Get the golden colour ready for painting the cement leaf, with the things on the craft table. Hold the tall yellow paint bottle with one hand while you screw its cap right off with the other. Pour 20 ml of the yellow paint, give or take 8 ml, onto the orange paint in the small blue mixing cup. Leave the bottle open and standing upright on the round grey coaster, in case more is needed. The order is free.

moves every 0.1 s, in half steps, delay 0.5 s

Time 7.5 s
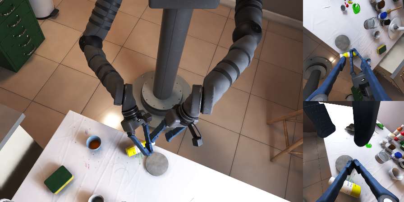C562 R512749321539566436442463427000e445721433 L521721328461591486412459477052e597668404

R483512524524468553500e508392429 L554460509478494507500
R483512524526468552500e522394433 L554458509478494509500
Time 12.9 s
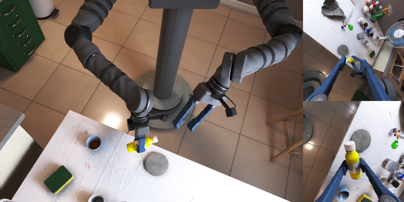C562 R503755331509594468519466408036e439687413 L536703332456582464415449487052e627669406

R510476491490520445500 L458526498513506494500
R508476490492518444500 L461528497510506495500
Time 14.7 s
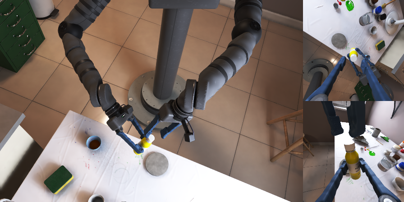C562 R508742325565548441450468419036e426708438 L515720330461591488410460484052e590665405

hold
hold
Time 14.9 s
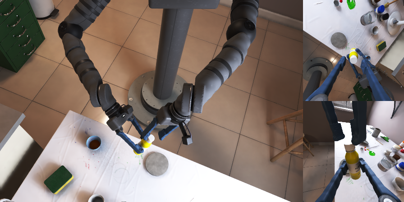C562 R508742325565548441450468419036e426708438 L513723329461592489410460481052e585666406

L500500500500500500460
L500500500500500500460
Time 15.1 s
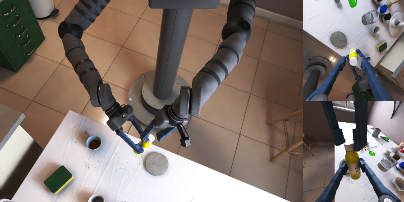C562 R508742325565548441450468419036e426708438 L512726329461592489411460478052e583666406

L500500500500500500460
L500500500500500500460
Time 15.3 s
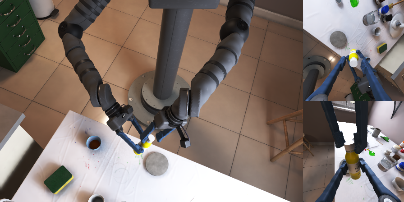C562 R508742325565548441450468419036e426708438 L512726329461592489411460477052e582667407

L500500500500500500474
hold
hold
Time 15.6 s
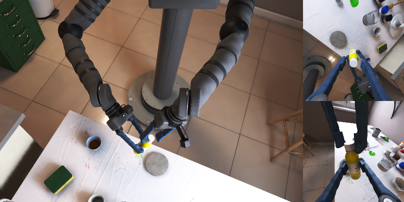C562 R508742325565548441450468419036e426708438 L512726329461592489411460477049e581667407

hold
L500500500508480501500
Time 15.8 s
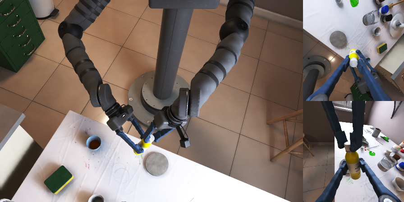C562 R508742325565548441450468419036e426708438 L512726329461591489411460477025e581667407

L500500500520454505500
L500500500533420510500
L500500500543396511500
R500500500498504499500 L500500500548384513500
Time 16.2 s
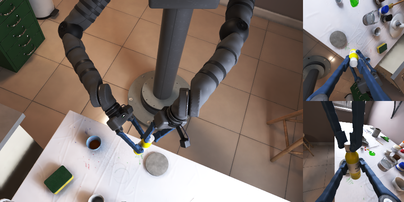C562 R508742325565548441450468419036e426708438 L512726329461592489411460477025e581667407

L500500500552378514500
L500500500552378514500
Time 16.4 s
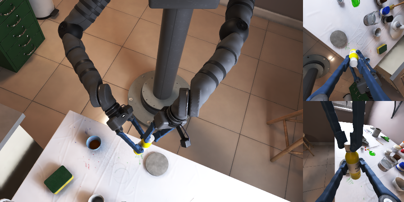C562 R508742326565548442451468419036e426708438 L512726329461592489415460466025e581666407

L500500500552378514500e499510502
L502500501552378514500e499512502
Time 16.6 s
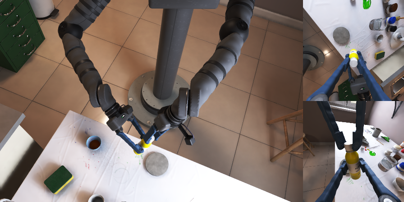C562 R508743325565548441451468419036e426708438 L512726329461592489431463437025e582667407

L502500501552378514500
L502500501552378514500
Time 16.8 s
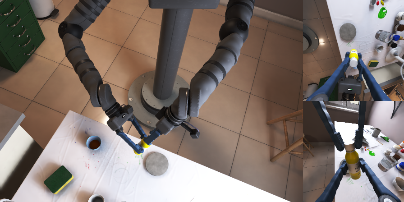C562 R508743326564548440449468420036e426709438 L512726329461592489462473412025e581667407

L499500502552378514500
L501500503552378514500
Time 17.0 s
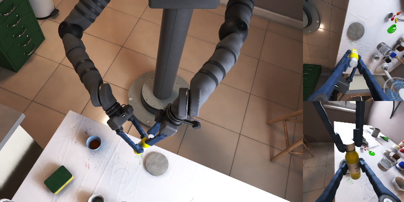C562 R508743326564548440449468420036e426709438 L512726329461592489499488401025e581667407

R499498497500500500500 L499498502552378514500
L499498502552380514500
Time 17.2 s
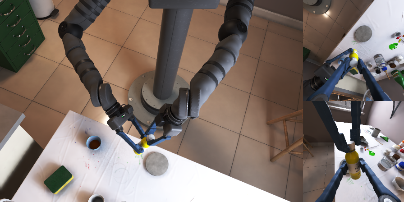C562 R508743326564548440449468420036e426709438 L512726329461591489536504407025e581668407

L499498502552380514500
L499500504552378514500
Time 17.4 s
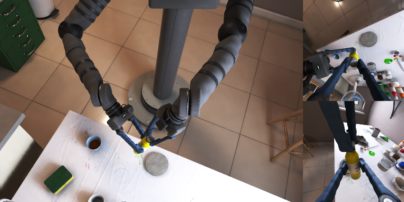C562 R508743326564548440449468420036e426709438 L512726329461591489568520429025e581669407

L499500504552378514500
L499500504552378514500
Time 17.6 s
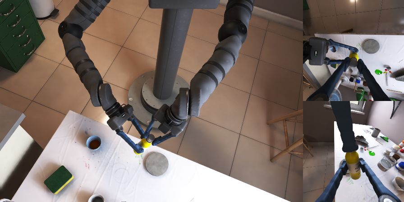C562 R508743326564548440450468420036e426709438 L512726328461591489587533463025e581669407

L499498502552378514500
L499498502552378514500
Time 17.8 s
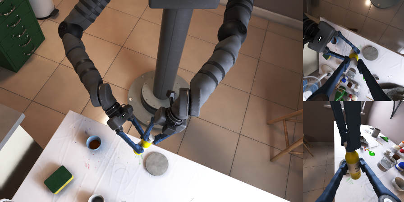C562 R508742326564548440450468420036e426708438 L512726328461592489592539503025e580669407

L499498502552380514500
L499500502552380516500
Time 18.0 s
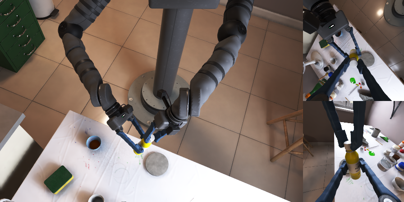C562 R508743325564548440450467420036e426708438 L512726329462592489581539544025e581669407

L499500502552378516500
R502500501 L501498503552378514500
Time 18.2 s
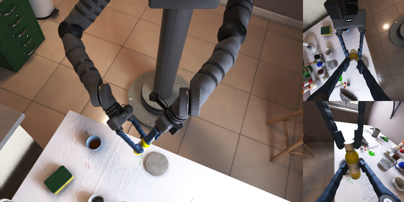C562 R508742325564548440450468420036e426708438 L512726329462592489556533576025e580670407

L501496503550382514500e505494498
L502494501543400511500
